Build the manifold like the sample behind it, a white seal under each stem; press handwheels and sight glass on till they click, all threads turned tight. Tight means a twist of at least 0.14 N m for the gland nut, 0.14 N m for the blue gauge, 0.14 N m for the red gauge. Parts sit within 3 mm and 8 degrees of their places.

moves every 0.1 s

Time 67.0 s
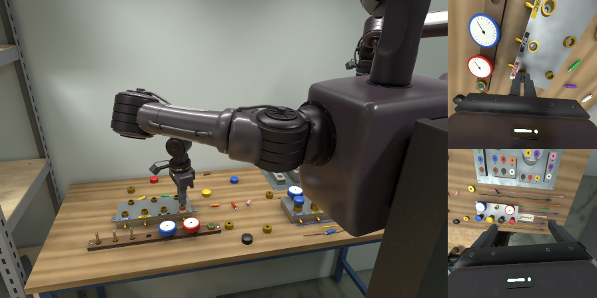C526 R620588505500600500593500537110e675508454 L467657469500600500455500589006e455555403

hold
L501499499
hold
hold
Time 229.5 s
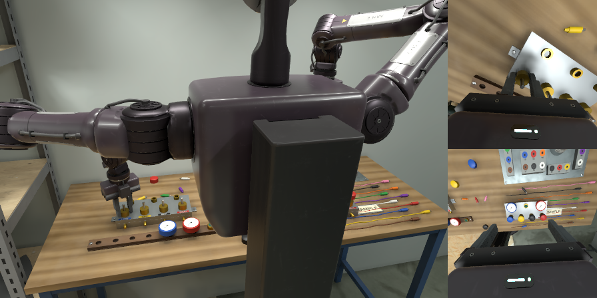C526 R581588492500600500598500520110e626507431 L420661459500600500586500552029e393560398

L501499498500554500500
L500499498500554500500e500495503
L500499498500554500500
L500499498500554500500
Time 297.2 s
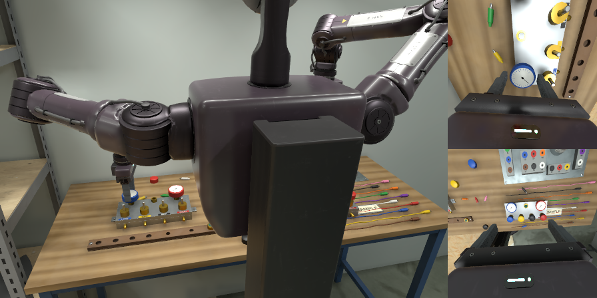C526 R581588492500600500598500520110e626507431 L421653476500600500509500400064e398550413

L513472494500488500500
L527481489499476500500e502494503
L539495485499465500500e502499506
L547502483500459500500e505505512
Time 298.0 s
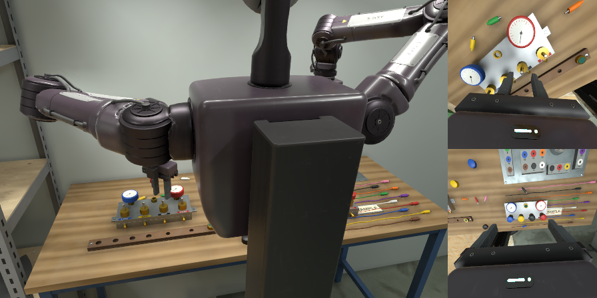C526 R581588492500600500598500520110e626507431 L454647464500600500590500457038e401551420

L550503481500453500500
L549504481500454500500
L550504481500454499500
Re498498502 L548504481500456499500e530506532
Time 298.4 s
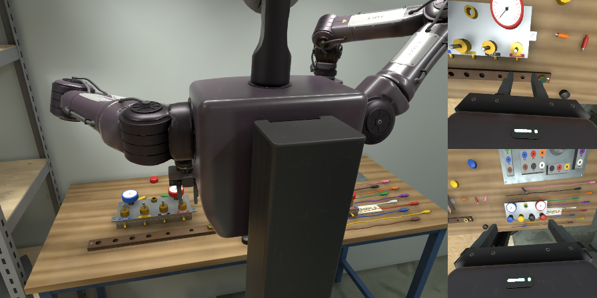C526 R581588492500600500598500520110e626507431 L476649456500600500597500526038e411556433

Re498498502 L542503483500460500500e534493532
L533507486500468500500e532492526
L522516491500479499500e523503517
L511521495500488499500e512511509
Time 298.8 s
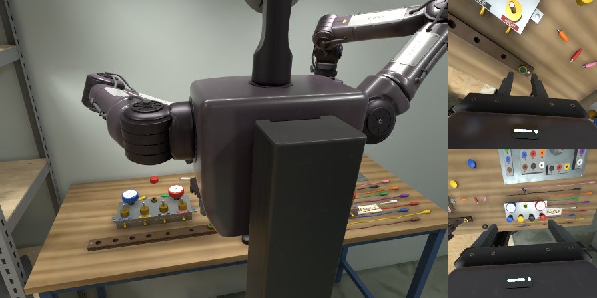C526 R582588492500600500598500520110e626507431 L492653450500600501574500567038e424555445

L503518497
L499512498500499500500
hold
hold
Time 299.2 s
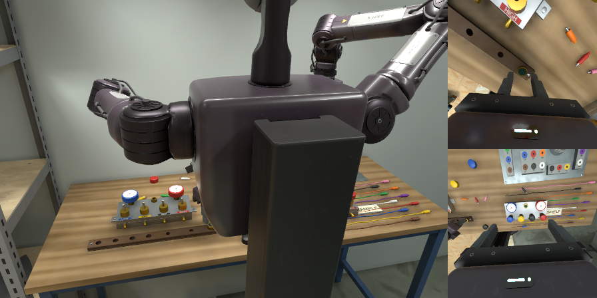C526 R581588492500600500598500520110e626507431 L492659450500600500571500570038e426559446

hold
hold
hold
L499500499
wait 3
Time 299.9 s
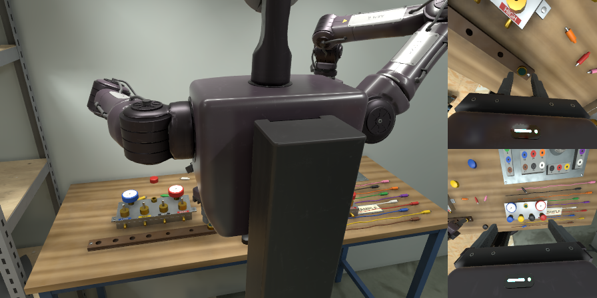C526 R581588492500600500598500520110e626507431 L493659450500600500571500570038e426559446

L499504499
L499509499
L499514499
L499516499
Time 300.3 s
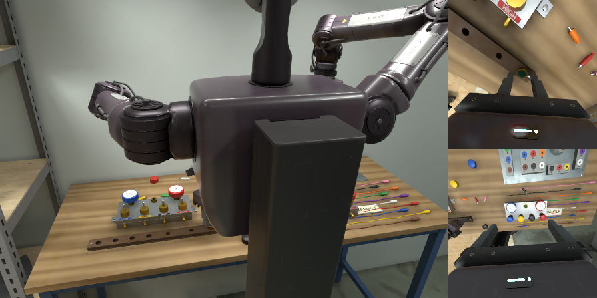C526 R581588492500600500598500520110e626507431 L492663450500600500571500570038e426561446

L499513499
L500508499
L499504499
hold
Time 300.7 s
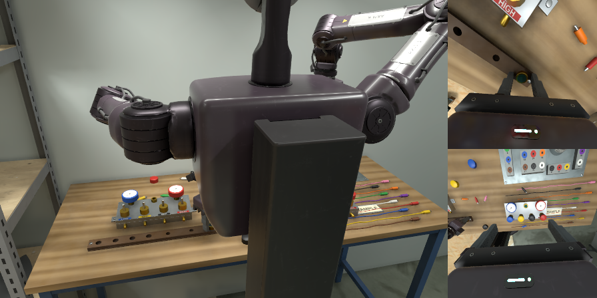C526 R581588492500600500598500520110e626507431 L492667450500600500571500570038e427564446

hold
L499500499500500500477
hold
hold
hold
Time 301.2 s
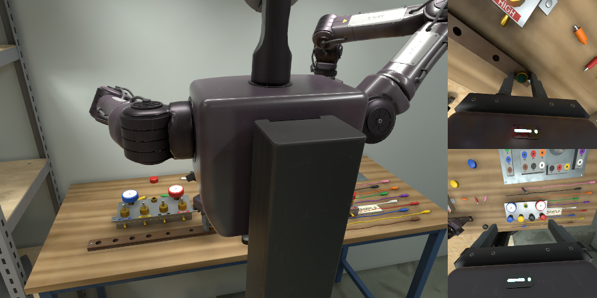C526 R581588492500600500598500520110e626507431 L493667450500600501571499570028e427564446

hold
hold
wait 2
L499494498
L499485498
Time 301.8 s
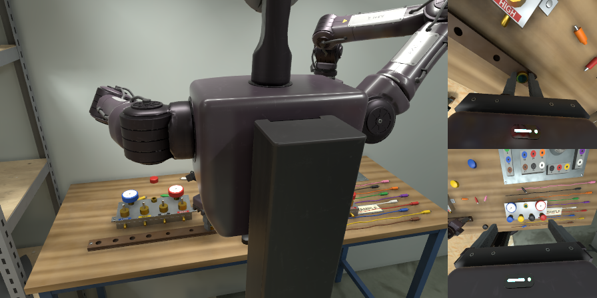C526 R581588492500600500598500520110e626507431 L492666450500600500571500570024e427563446

L499472499
L498462501
L490459505
L480463510e484466486
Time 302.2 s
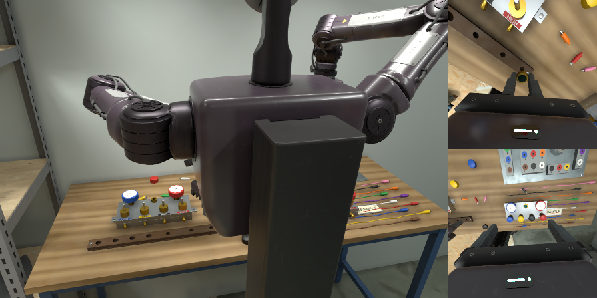C526 R582588492500600500598500520110e626507431 L491651451500600501571499570024e423555443

L466477518e478467479
L455490525e472482473
L450498527e472494472
L448500528
